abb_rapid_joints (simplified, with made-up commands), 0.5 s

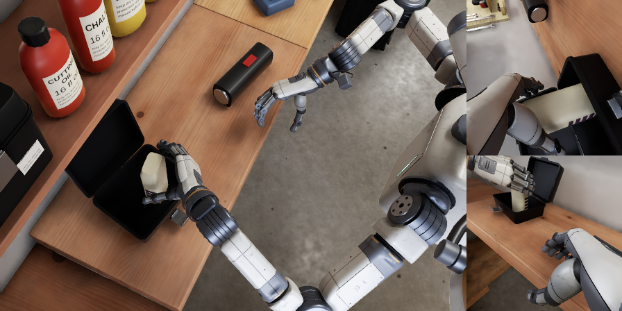R joints 84 44 -84 124 -119 45 -108, 400 50 77, -10 52 -85, 89 43 16, 67, tips 15 6 124, 21 88 125, 4 88 125, -12 89 122, -27 90 109. L joints 28 57 -2 99 81 -57 -89, 556 329 111, 84 21 -50, -24 97 0, 96, tips 15 12 123, 21 -105 124, 4 -106 125, -12 -106 122, -29 -104 102. Torso joints 602. Camera 277 623 981, 17 -43 -89, -86 -50 8
T_ROB_R: MoveAbsJ [84.1,44.0,-83.9,123.9,-119.4,45.5,-107.5], v10, fine, tool0;
T_ROB_R: g_MoveTo 67.2;
T_ROB_R: Set_thumb [14.7,5.7,124.3];
T_ROB_R: Set_index [20.6,87.7,124.9];
T_ROB_R: Set_middle [4.2,88.2,125.3];
T_ROB_R: Set_ring [-12.3,89.2,121.6];
T_ROB_R: Set_little [-26.9,89.8,109.0];
T_ROB_L: MoveAbsJ [27.6,57.3,-1.9,98.6,80.9,-56.5,-88.8], v10, fine, tool0;
T_ROB_L: g_MoveTo 96.0;
T_ROB_L: Set_thumb [14.9,12.0,123.1];
T_ROB_L: Set_index [20.8,-105.4,124.1];
T_ROB_L: Set_middle [4.0,-105.7,125.3];
T_ROB_L: Set_ring [-12.5,-106.4,121.9];
T_ROB_L: Set_little [-28.5,-103.6,102.2];
Set_torso [601.6];

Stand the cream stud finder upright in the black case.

T_ROB_R: g_MoveTo 67.0;
T_ROB_R: Set_thumb [15.1,6.6,124.8];
T_ROB_R: Set_index [20.5,87.0,125.4];
T_ROB_R: Set_middle [4.2,88.0,125.2];
T_ROB_R: Set_ring [-12.3,89.1,121.6];
T_ROB_R: Set_little [-27.3,90.6,108.8];
T_ROB_L: MoveAbsJ [16.3,63.4,9.7,111.1,82.9,-57.8,-80.1], v150, fine, tool0;
T_ROB_L: Set_thumb [15.3,11.6,123.0];
T_ROB_L: Set_index [20.8,-105.4,124.2];
T_ROB_L: Set_middle [4.1,-105.9,124.8];
T_ROB_L: Set_ring [-12.4,-106.5,122.0];
T_ROB_L: Set_little [-28.4,-103.7,102.1];
